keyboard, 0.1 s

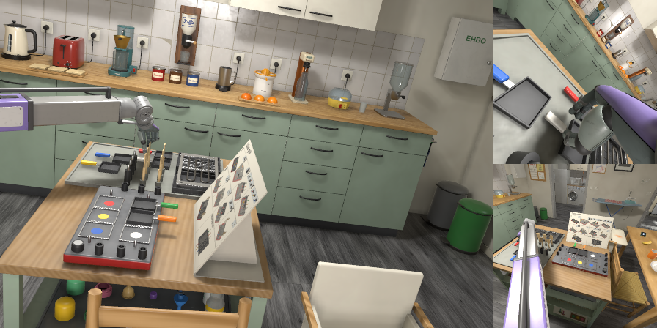R -296 653 1759, 17 98 0, -7 1 100, 29, tips 15 26 122, 24 70 123, 7 70 123, -9 31 79, -18 32 70. Base. Camera 1580, 6 34 94, 99 -17 0

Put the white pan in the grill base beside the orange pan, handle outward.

> f2 x1
